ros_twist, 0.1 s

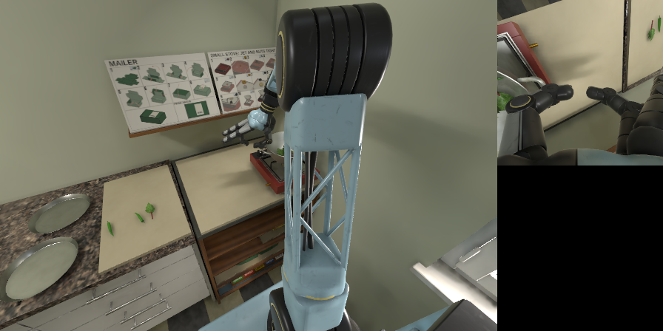R 652 -162 265, 16 31 -94, 31 89 34, 21, tips 0 -23 158, 30 125 157, 0 21 160, -30 123 159. Camera 17 165 725, 70 -35 -63, -45 -89 0

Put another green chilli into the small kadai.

twist: {linear: {x: 0.013, y: 0.295, z: -0.040}, angular: {x: -0.17, y: 0.03, z: 0.31}}
gripper: {position: 0.021}
thumb: {thumb_x: 0.000, thumb_y: 0.000, thumb_z: 0.000}
index: {index_x: 0.000, index_y: 0.000, index_z: 0.000}
middle: {middle_x: 0.000, middle_y: 0.000, middle_z: 0.000}
ring: {ring_x: 0.000, ring_y: 0.000, ring_z: 0.000}
